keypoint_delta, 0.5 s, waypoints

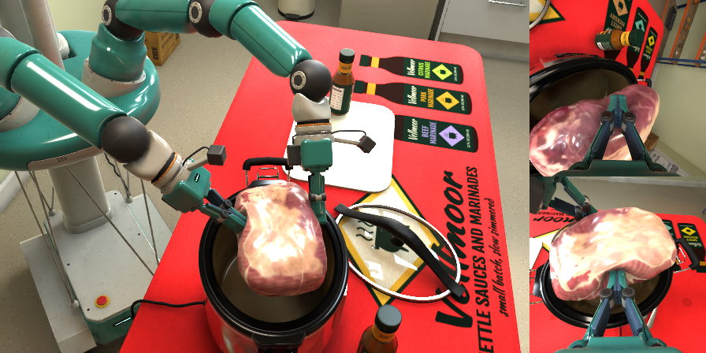R -26 685 576, 75 65 -16, -15 -6 -99, 0. L 113 686 596, 8 75 -65, 2 -66 -75, 0. Camera 970, 2 70 71, 100 -3 0

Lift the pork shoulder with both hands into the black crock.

R513542510489511499487509490 L483545493500502502501506509
